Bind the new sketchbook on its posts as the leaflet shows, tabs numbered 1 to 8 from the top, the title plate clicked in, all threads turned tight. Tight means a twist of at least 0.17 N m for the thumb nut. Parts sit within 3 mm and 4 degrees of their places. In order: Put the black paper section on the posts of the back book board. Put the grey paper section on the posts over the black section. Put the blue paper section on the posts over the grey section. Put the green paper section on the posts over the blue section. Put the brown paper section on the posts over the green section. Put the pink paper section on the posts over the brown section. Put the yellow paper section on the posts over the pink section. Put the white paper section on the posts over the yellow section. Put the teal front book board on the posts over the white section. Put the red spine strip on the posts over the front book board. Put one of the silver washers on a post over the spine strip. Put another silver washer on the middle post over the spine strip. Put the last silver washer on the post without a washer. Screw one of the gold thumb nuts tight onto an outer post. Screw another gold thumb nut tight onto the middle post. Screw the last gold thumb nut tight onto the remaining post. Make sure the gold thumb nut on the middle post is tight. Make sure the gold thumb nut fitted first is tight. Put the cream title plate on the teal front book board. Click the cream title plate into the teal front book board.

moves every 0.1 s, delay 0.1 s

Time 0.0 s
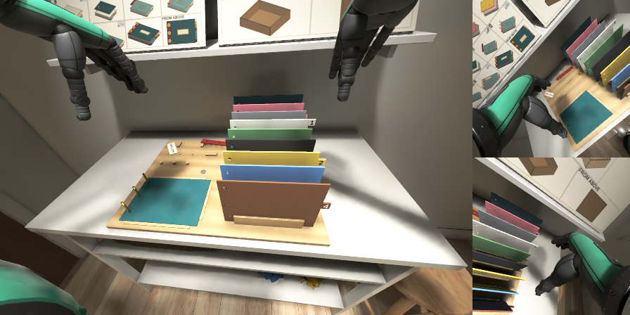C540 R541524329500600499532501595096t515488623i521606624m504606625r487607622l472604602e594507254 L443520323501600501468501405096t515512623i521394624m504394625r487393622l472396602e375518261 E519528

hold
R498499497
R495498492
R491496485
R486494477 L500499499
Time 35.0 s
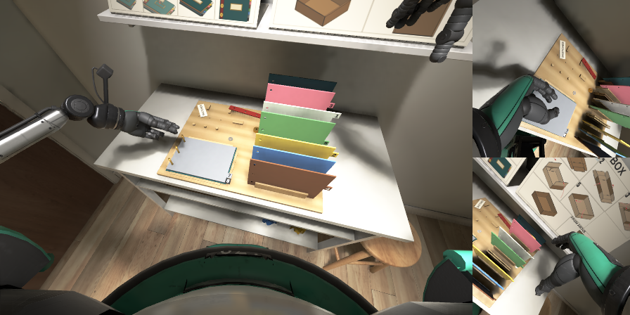C557 R566527327500600499502501600096t515488623i521606624m504606625r487607622l472604602e622519253 L447595343593536492518436425016t515469624i524438626m506437625r490460566l478461559e375553250 E501552

L522494490516505491500
L529498487516505491500
L538502483516505490500
L544504481516505490500
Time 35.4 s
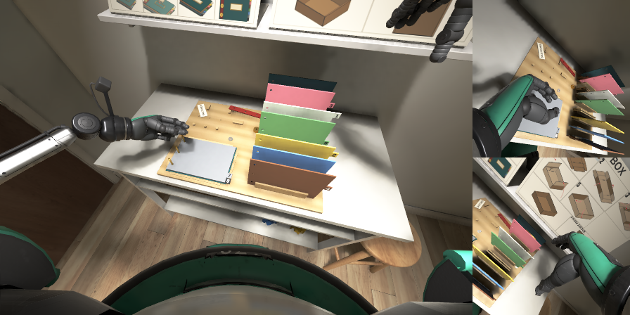C557 R566527327500600499502501600096t515488623i521606624m504606625r487607622l472604602e622519253 L457594339596527492506452412016t515469624i524438626m506437625r490460566l478461559e375556246 E501552

L548506480516505491500
L549507479516504491500
L550507479516504491500
L550507479516505491500
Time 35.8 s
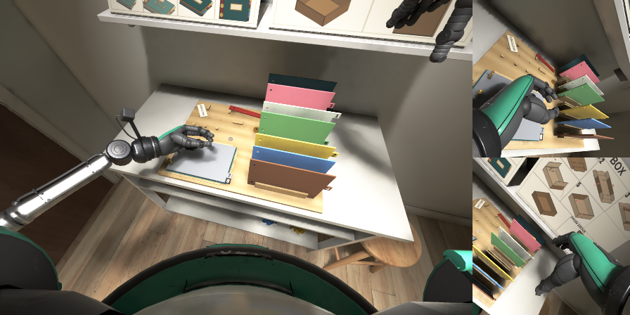C557 R566527327500600499502501600096t515488623i521606624m504606625r487607622l472604602e622519253 L480597330598515490494477403016t515469624i524438626m506437625r490460566l478461559e385574240 E501552

L549507480516505492500
L548507481515504492500
L542505485511503494500e537527490
L534503489506502497500
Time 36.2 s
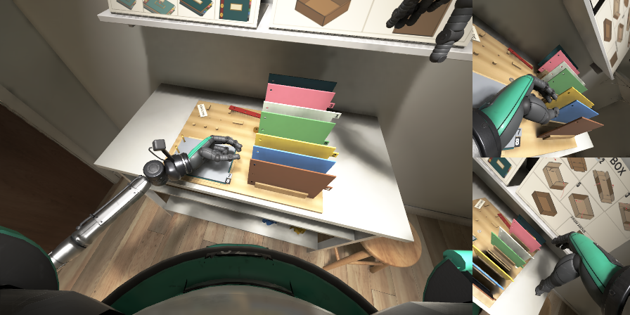C557 R566527327500600499502501600096t515488623i521606624m504606625r487607622l472604602e622519253 L500600322599507486486498401016t515469624i524438626m506437625r490460566l478461559e403591234 E501552

L524502494
R500500500 L516502497501500500500
L508501499
hold
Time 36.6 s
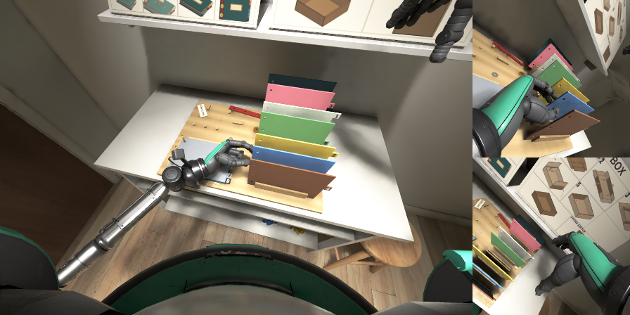C557 R566527327500600499502501600096t515488623i521606624m504606625r487607622l472604602e622519253 L508600320599507485485500401016t515469624i524438626m506437625r490460566l478461559e407593235 E501552

hold
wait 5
Lt500495500i500507499m500504500
hold
Lt500495500i500506500m500505500
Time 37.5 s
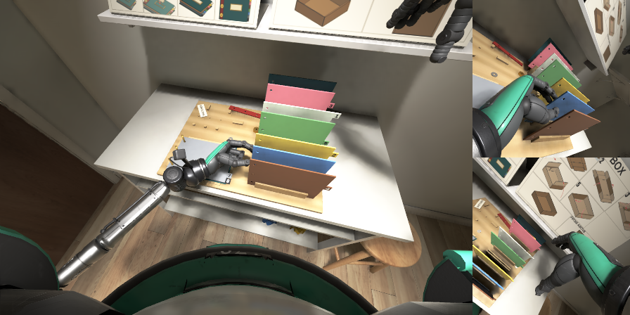C557 R566527327500600499502501600096t515488623i521606624m504606625r487607622l472604602e622519253 L508601320599507486486500401011t515467624i524442625m506439625r490460566l478461559e407593235 E501552

Lt500495500i500505500m500505500
Lt500495500i500505500m500505500
Lt500495500i499502500m500505500
L500496499t500500499i499500499m500505500
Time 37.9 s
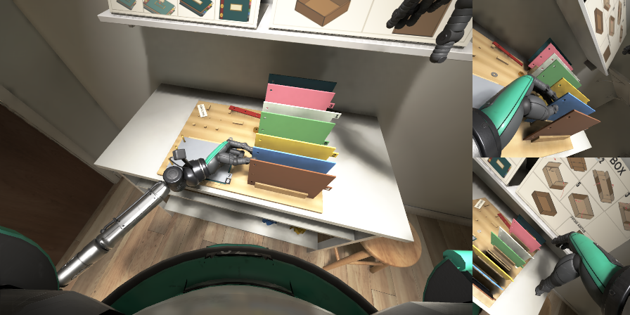C557 R566527327500600499502501600096t515488623i521606624m504606625r487607622l472604602e622519253 L508601320599507486486500401001t515462625i525446626m506445625r490460566l478461559e407593235 E501552

L498491500t502480492i497511496m499508496r500500499l501500499
L495482501t505462479i495521490m498517489r500500497l501500497
L492473502t509451466i493527485m497523483
L481473505500500501500r500500497l501500497
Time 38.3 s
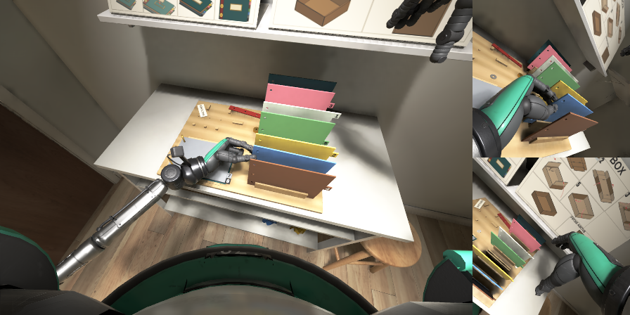C557 R566527327500600499502501600096t515488623i521606624m504606625r487607622l472604602e622519253 L506595321599507486486500401000t515460624i523448626m506447625r490460564l479461557e402590238 E501552

L466479509i493527484m497523484r500500497
L455486512r500500497l500500498
L450491512r500500497l500500498
L449493513
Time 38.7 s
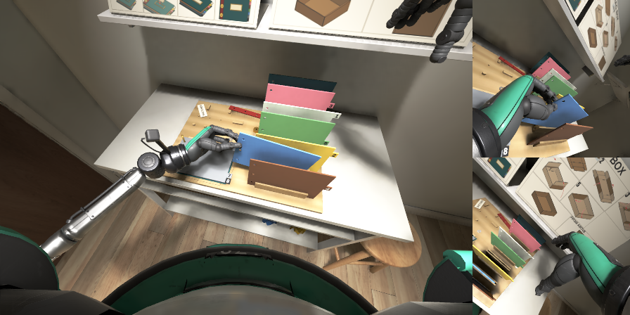C557 R566527327500600499502501600096t515488623i521606624m504606625r487607622l472604602e622519253 L492587324599508486486500401000t515459624i524448626m507447625r490460561l479460555e395584235 E501552

L448495513i492527485r500499497l500499498e491492492
L448497513e492492495
L448499514e493494497
L449500514499500499500r499499499l500499499e494494501
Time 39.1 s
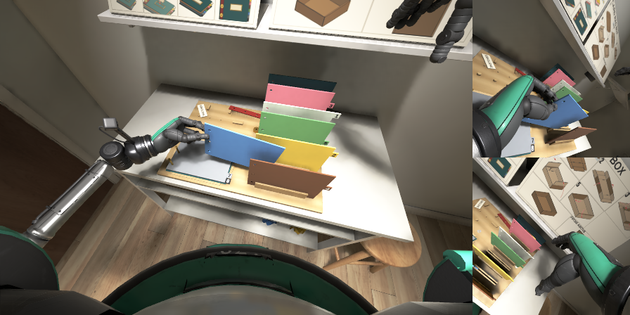C557 R566527327500600499502501600096t515488623i521606624m504606625r487607622l472604602e622519253 L469585330599508486486500401000t515459624i524448626m507447625r491459558l479460552e391581233 E501552

L451500514497500500500
L461500512493500501500
L478502509487500503500r500499499l500499499
L492503507483500504500
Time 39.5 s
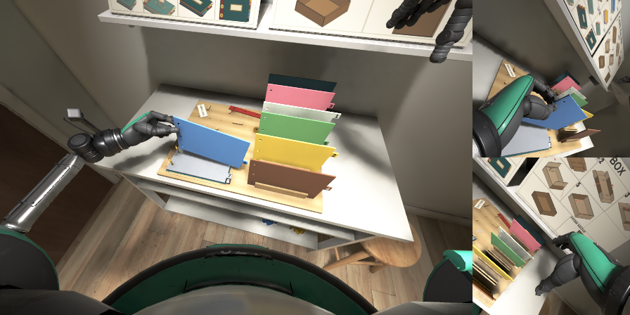C557 R566527327500600499502501600096t515488623i521606624m504606625r487607622l472604602e622519253 L452585335599508486486495401000t515459624i524448626m507447625r490459557l478459552e388578234 E501552

L497503507482500504500
L497502507481500504500
L496502507481500505500
L495503506482500505500
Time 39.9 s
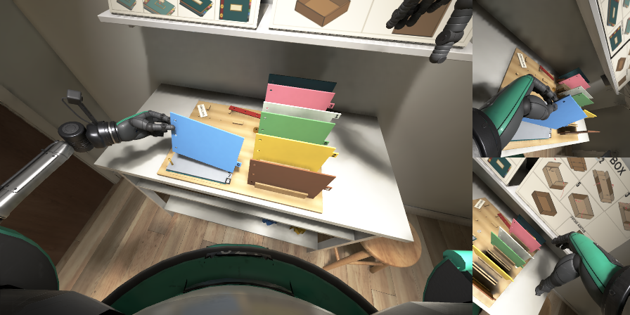C557 R566527327500600499502501600096t515488623i521606624m504606625r487607622l472604602e622519253 L449587338598509483487466407000t515459624i524448626m507447625r490458556l478458551e380567241 E501552

L495504506482500504500
L495506507482500504500
L496507507482499505500
L495509507482499505500
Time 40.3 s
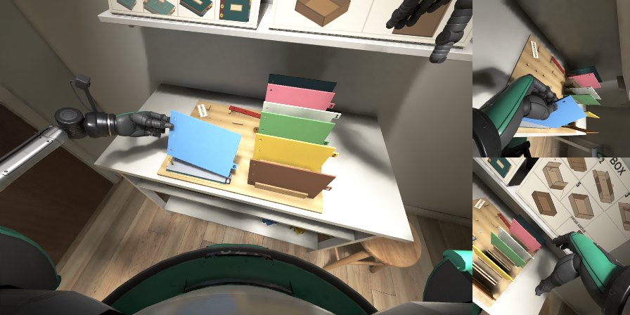C557 R566527327500600499502501600096t515488623i521606624m504606625r487607622l472604602e622519253 L447589341598510481490442419000t515459624i524448626m507447625r490458556l478458551e378562248 E501552

L495509507482500505500
L496509507482500505500
L497510507482500505500
L496511506482500504500
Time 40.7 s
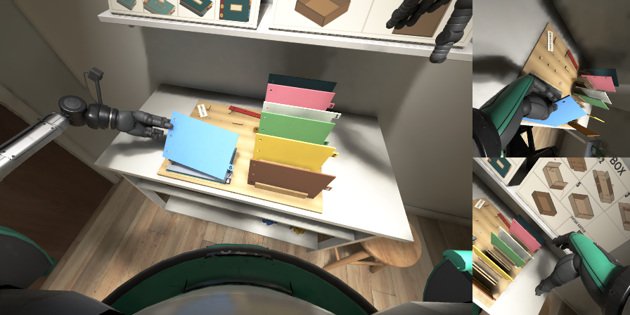C557 R566527327500600499502501600096t515488623i521606624m504606625r487607622l472604602e622519253 L445593343597511479495422437000t515459624i524449626m507447625r490458556l478458551e380562255 E501552

L496513506482500504500
L496514506482500504500
L497515506482500505500
L497517505482500505500
